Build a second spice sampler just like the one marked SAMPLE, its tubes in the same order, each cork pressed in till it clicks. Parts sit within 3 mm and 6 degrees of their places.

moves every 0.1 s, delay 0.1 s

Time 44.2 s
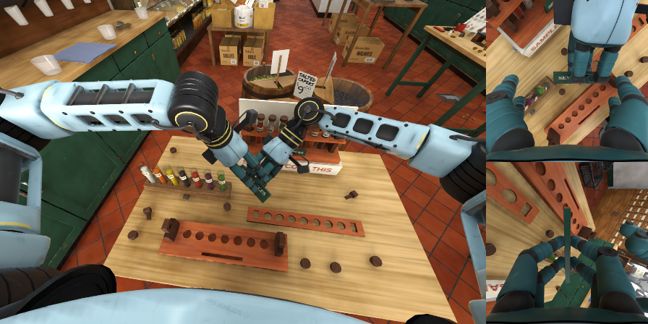C553 R505606312443573461449432448001t519492630i519509631m481509630r481492631e596557285 L496590317528594519564496423112t518575626i519425625m481426626r481575626e405544301 E507552

R463528435530474481500 L452501511489479506500
R462529433528472479500 L452502513490477506500
R460534427529471478500 L452501519491473505500t510486510
R504496509499504501500 L505502493500503501500t512493505i500493496m500492495r500508495
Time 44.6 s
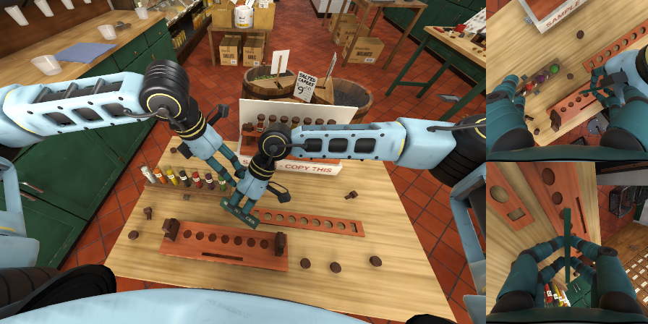C553 R493617290472592474461464415001t519492630i519509631m481509630r481492631e581547293 L478591320519597512579492439112t515578624i519425625m481425626r481575626e395546293 E507552

Lt504504497
Lt500507495i500493496
hold
Lt494511494r500506496
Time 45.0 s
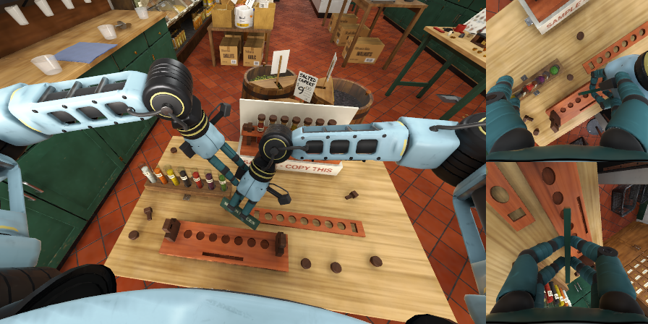C553 R497615296463588471456456422001t519492630i519509631m481509630r481492631e587549290 L483590319522597513574492434112t524573626i519419622m481419622r481578624e396545295 E507552

R498493506 L495504493t494513493r500504497
L490499506t496507495
L484492519r500500499
L471488528r500499500
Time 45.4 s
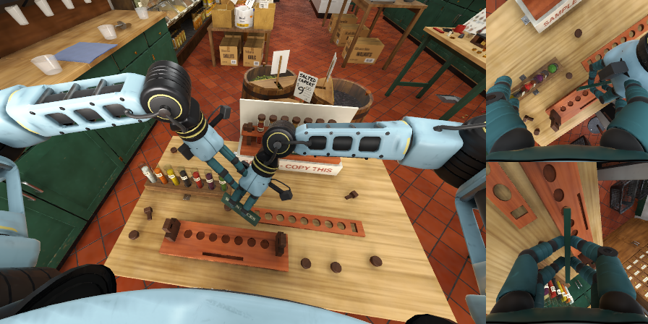C553 R498614298462587469455454424001t519492630i519509631m481509630r481492631e589550290 L482590318522597512572492431112t518584620i519418621m481418621r481583620e397546295 E507552

L457486533t501500500
L444488532500500500500t501499501
L439492530
L444496525t501499501
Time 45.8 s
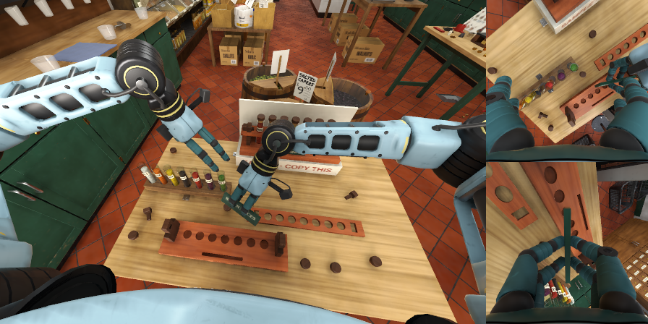C553 R497613298463587469455453424001t519492630i519509631m481509630r481492631e588550290 L466586329522597512572492431112t518583621i519418621m481418621r481581621e388547287 E507552

L453497520e483502478
L470498512e490499486
L484499506
hold
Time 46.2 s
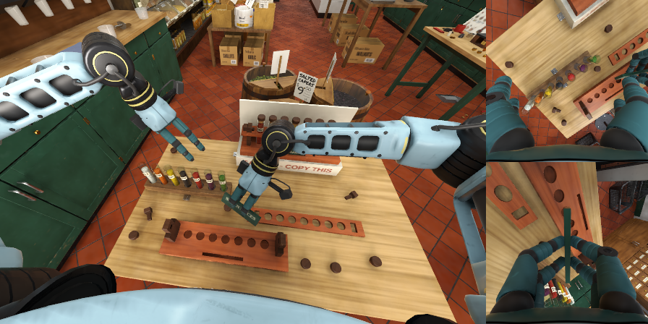C553 R498614299463587469455453424001t519492630i519509631m481509630r481492631e589550290 L454586335522597512572492431112t519582621i519418621m481418621r481581621e384548281 E507552

hold
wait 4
L502499498
hold
hold
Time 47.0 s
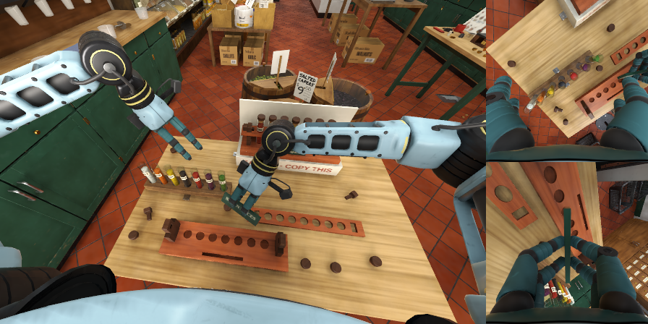C553 R498614299463587469455453424001t519492630i519509631m481509630r481492631e588550290 L453586335522597512572492431112t519582621i519418621m481418621r481581621e384547281 E507552

L502499499
hold
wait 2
R497503492503497498500
R493506485506494496500
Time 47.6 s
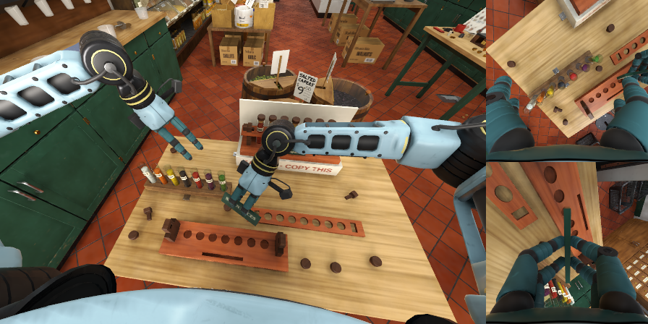C553 R498614299463587469455453424001t519492630i519509631m481509630r481492631e588550290 L454586335522597512572492431112t519582621i519418621m481418621r481581621e384547281 E507552

R488510476510490493500
R484512470513488491500
R482514466514486490500
R481515464514485489500
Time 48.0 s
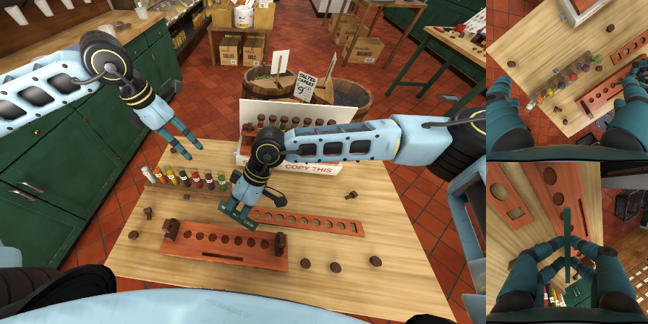C553 R494616293471592473459463417001t519492630i519509631m481509630r481492631e583547292 L454586335521597512572492431112t519582621i519418621m481418621r481581621e384547281 E507552

R481516464514485488500
R482517464513485488500
R482519465513484487500
R483521467512484487500
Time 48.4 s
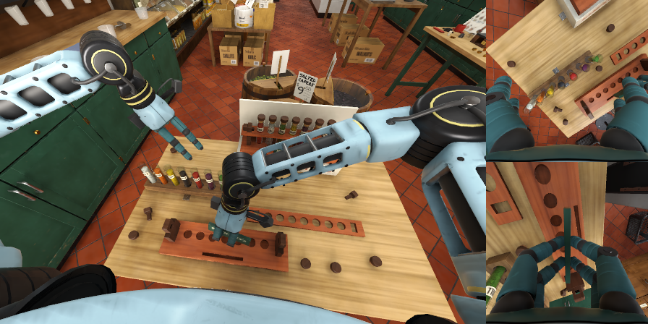C553 R489622282487598484470481406001t519492630i519509631m481509630r481492631e568542296 L454586335522597512572492431112t519582621i519418621m481418621r481581621e384547281 E507552

R486522474510486488500
R491522481508489490500
R495519489505493494500
R499515494503496497500
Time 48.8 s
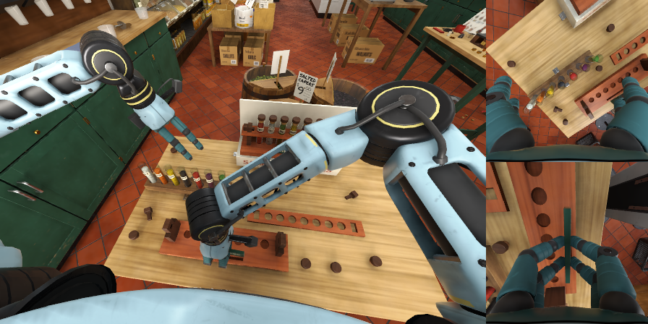C553 R484629274502600495484496401001t519492630i519509631m481509630r481492631e549542296 L454586335522597512572492431112t519582621i519418621m481418621r481581621e384547281 E507552

R500509497
R501505498
hold
hold
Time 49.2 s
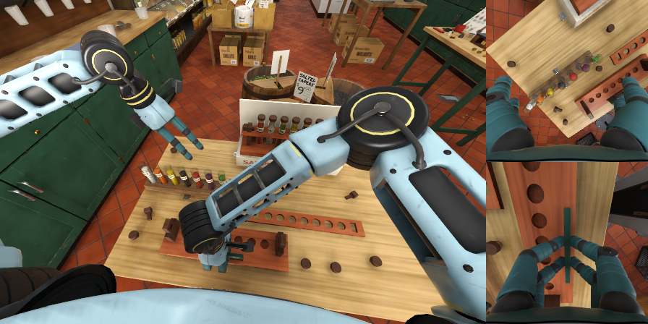C553 R484633272505600498487498401001t519492630i519509631m481509630r481492631e545543295 L454586335522597512572492431112t519582621i519418621m481418621r481581621e384547281 E507552

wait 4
R502499499
hold
hold
hold
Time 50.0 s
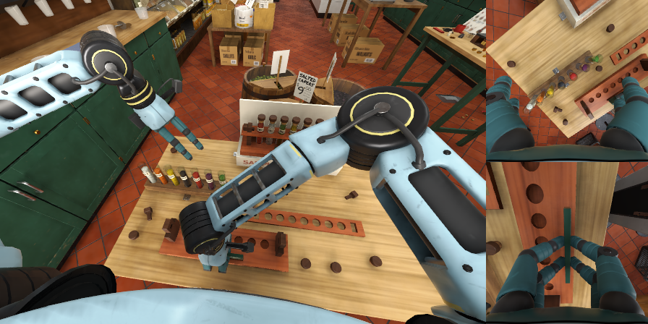C553 R484633272505600498487498401001t519492630i519509631m481509630r481492631e545543295 L454586335522597512572492431112t519582621i519418621m481418621r481581621e384547281 E507552

R501503499
R501505499
R501507499
R501506500
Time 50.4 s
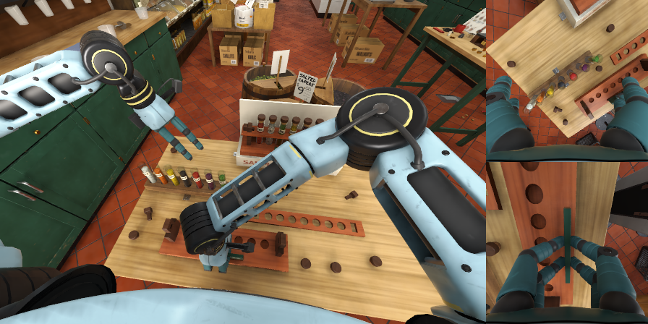C553 R484634272505600498487498401001t519492630i519509631m481509630r481492631e545544295 L454586335522597512572492431112t519582621i519418621m481418621r481581621e384547281 E507552

R500505500
R500503499
R499502499
R499501499
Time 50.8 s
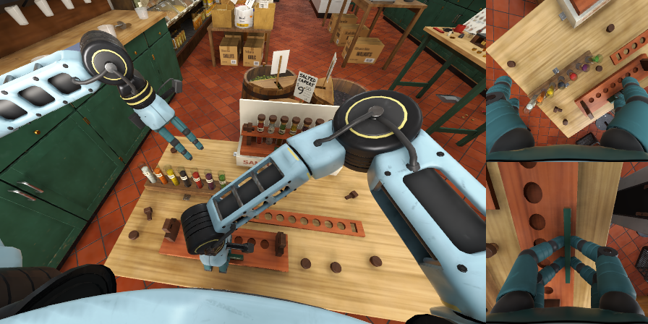C553 R484636273505600498487498401001t519492630i519509631m481510630r481492631e545544295 L454586335522597512572492431112t519582621i519418621m481418621r481581621e384547281 E507552

R499502499500500503500
R501503499500500505500
R502504499500500506500
R503504499
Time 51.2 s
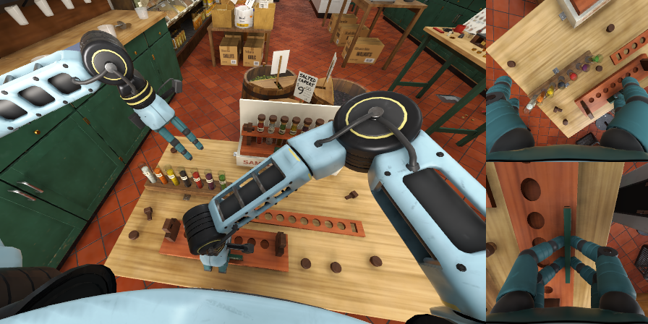C553 R483637273502600498487498401001t519492630i519509631m481509630r481492631e545545295 L454586335522597512572492431112t519582621i519418621m481418621r481581621e384547281 E507552

R503505499
R502505499
hold
hold
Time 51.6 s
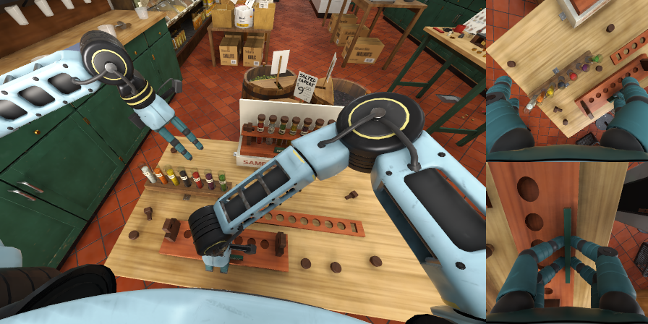C553 R484638273500600498488498401001t519492630i519509631m481509630r481492631e547546296 L454586335522597512572492431112t519582621i519418621m481418621r481581621e384547281 E507552

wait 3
Rt500511495i500483492m500483492r500517492
Rt500501500i500501500m500499500r500499500
Rt500498500i500502500m500502500r500498500
Rt500496500i500504500m500504500r500496500
Rt500493500i500506500m500507500r500492500
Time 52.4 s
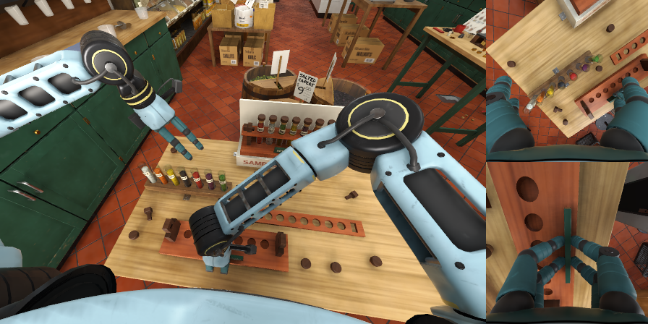C553 R484638272500600498488498401006t519490631i519512631m481512631r481490631e547546296 L454586335522597512572492431112t519582621i519418621m481418621r481581621e384547281 E507552

R501500499t500491500i500507500m500508500r500492500
Rt500494500i500504500m500504500r500494500
hold
hold
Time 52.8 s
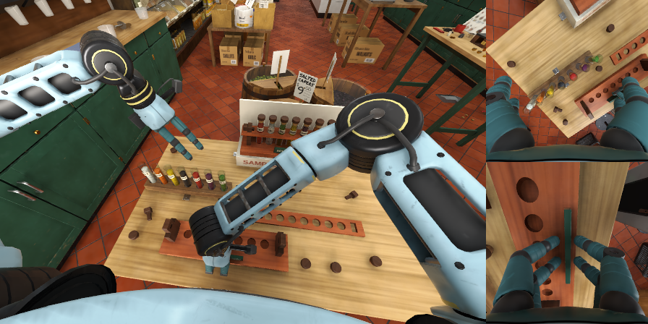C553 R484639272500600498488498401020t519482630i519518631m481518631r481482631e547546296 L454586335522597512572492431112t519582621i519418621m481418621r481581621e384547281 E507552

hold
R501495499t500500501
R501487499
R501477499501500501500
R501468499501500500500
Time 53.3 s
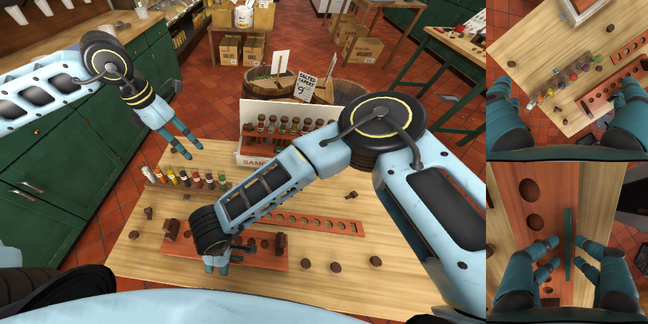C553 R484636273500600498487498401020t519482631i519518631m481518631r481482631e547545296 L454586335522597512572492431112t519582621i519418621m481418621r481581621e384547281 E507552

R501464499502500500500
R501466499
R501474499
R501484499
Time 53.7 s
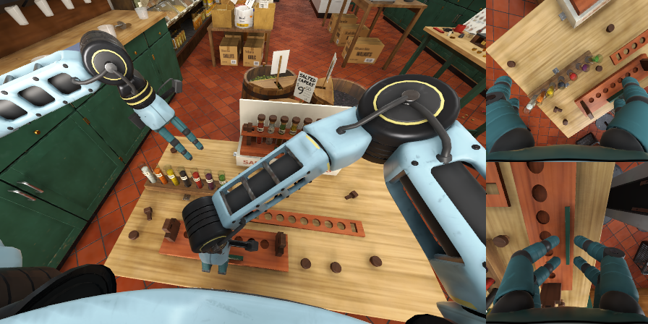C553 R484626273499600499487499401020t519482631i519518631m481518631r481482631e550539295 L454586335522597512572492431112t519582621i519418621m481418621r481581621e384547281 E507552

hold
hold
hold
hold
B496502500
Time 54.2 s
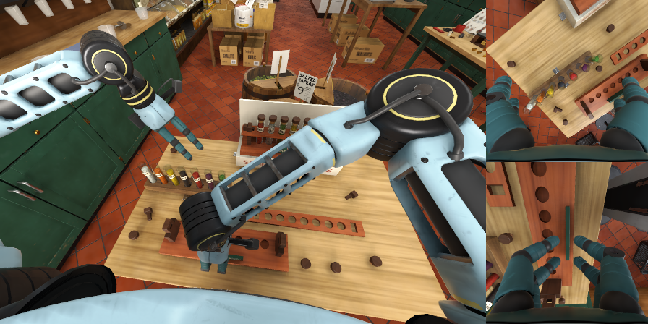C553 R484623273499600499487499401020t519482631i519518631m481518631r481482631e551538295 L454586335522597512572492431112t519582621i519418621m481418621r481581621e384547281 E507552

B486508500
B472516500
R498499495501500499500 B460522500
B456524500
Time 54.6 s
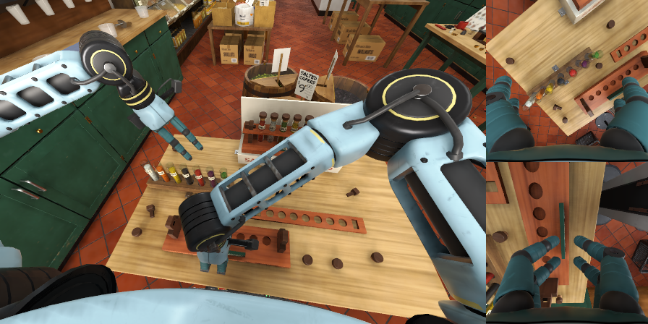C553 R483623271499600499487499401020t519482631i519518631m481518631r481482631e549537293 L453586334521597511572492431112t519582621i519418621m481418621r481581621e382547279 E507552

B460522500
B471516500
B486508500
hold
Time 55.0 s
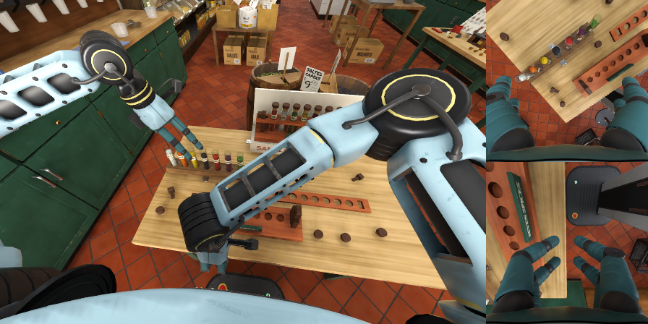C552 R485623274501600500488500401020t519482631i519518631m481518631r481482631e552538297 L455585336522597513572493431112t519582621i519418621m481418621r481581621e386547284 E507552

hold
hold
hold
hold
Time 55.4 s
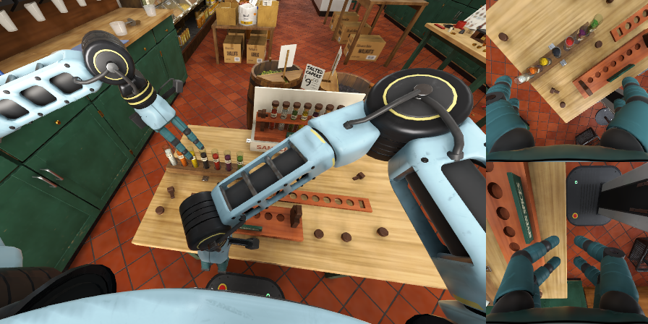C553 R484623272500600499487499401020t519482631i519518631m481518631r481482631e550537294 L454586335521597512572492431112t519582621i519418621m481418621r481581621e384547281 E507552

hold
hold
hold
hold
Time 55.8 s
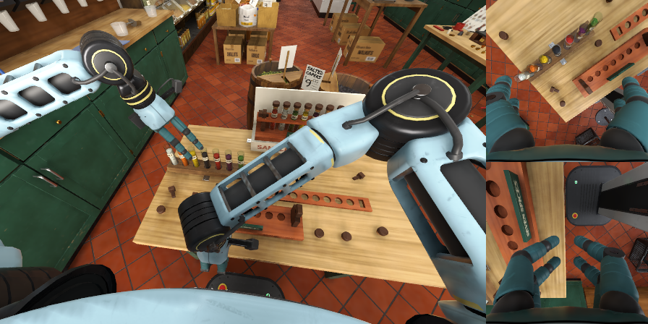C553 R484623273500600500487500401020t519482631i519518631m481518631r481482631e551538295 L454586335522597512572492431112t519582621i519418621m481418621r481581621e384547282 E507552

hold
R506488502t500496500i500505500m500505500r500496500
R514478507t500484500i500517500m500516500r500484500
R530471516t500481500i500520500m500520500r500481500
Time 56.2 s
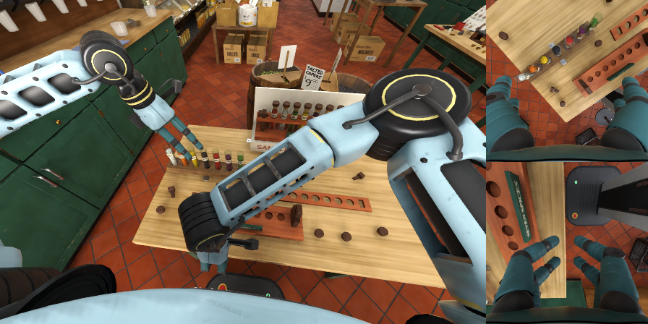C553 R484622273500600500487500401021t519481631i519518631m481519631r481481631e551537295 L454586335522597512572492431112t519582621i519418621m481418621r481581621e384547281 E507552

R545473524m500516500r500484500
R555480530
R561486533
R563493535
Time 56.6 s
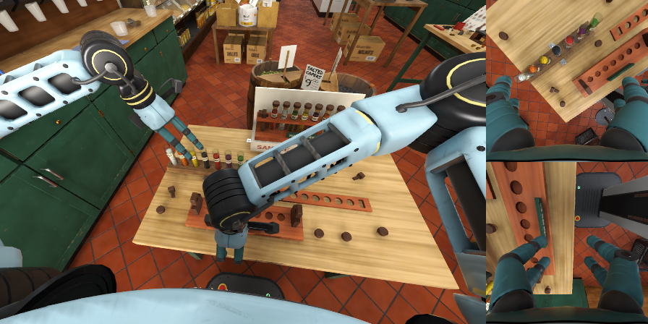C553 R496614279499600500487500401057t519463632i519537631m481537631r481464631e566533294 L454586335522597512572492431112t519582621i519418621m481418621r481581621e384547281 E507552

R564496535
R565499535
R565500535
R565501535500501499500
